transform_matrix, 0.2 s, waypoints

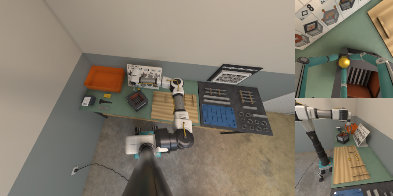R 584 61 955, 0 0 -100, -97 -25 0, 37, tips 0 -25 199, 21 13 200, -21 12 200. Base. Camera 37 -8 1974, 39 -2 -92, -7 -100 0
matrix: 0.250 -0.968 -0.002 0.584 -0.968 -0.250 0.002 0.061 -0.002 0.002 -1.000 0.955; gripper: 0.037; thumb: 0.000 -0.025 0.199; index: 0.021 0.013 0.200; middle: -0.021 0.012 0.200
base: 0.000 0.000 0.000

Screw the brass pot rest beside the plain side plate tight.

matrix: 0.814 -0.581 -0.004 0.584 -0.581 -0.814 0.001 0.061 -0.004 0.001 -1.000 0.956; gripper: 0.027; thumb: 0.000 -0.020 0.199; index: 0.016 0.010 0.200; middle: -0.017 0.010 0.199
